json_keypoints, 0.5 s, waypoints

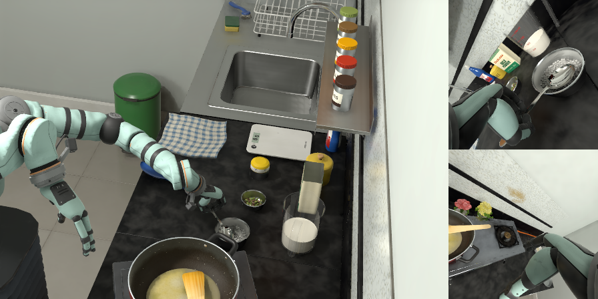R 462 -274 485, -1 1 -100, 79 -61 -1, 81, tips 13 -10 103, 18 89 104, 3 90 105. L 638 308 45, -2 9 -100, -83 -55 -3, 0, tips 15 -27 90, 16 -47 92, 5 -29 82. Camera 841 -1091 1380, -10 78 -61, 98 17 6
{"right": {"points": [463.2, -274.3, 605.3, 422.7, -242.8, 485.7, 502.2, -304.4, 484.9], "thumb": [12.6, -10.3, 103.3], "index": [17.8, 89.0, 104.3], "middle": [3.4, 89.6, 105.3]}, "left": {"points": [639.6, 298.0, 164.4, 629.4, 302.9, 44.6, 646.0, 313.9, 45.3], "thumb": [15.1, -27.3, 89.6], "index": [15.9, -47.1, 91.7], "middle": [4.9, -28.7, 82.4]}}

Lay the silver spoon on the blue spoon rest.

{"right": {"points": [463.1, -274.5, 605.3, 422.7, -243.0, 485.7, 502.2, -304.6, 484.8]}, "left": {"points": [639.6, 298.0, 164.4, 619.3, 296.1, 44.1, 656.1, 320.5, 45.7], "thumb": [13.5, -12.8, 90.8], "index": [13.3, -66.1, 91.8], "middle": [4.9, -35.1, 63.6]}}
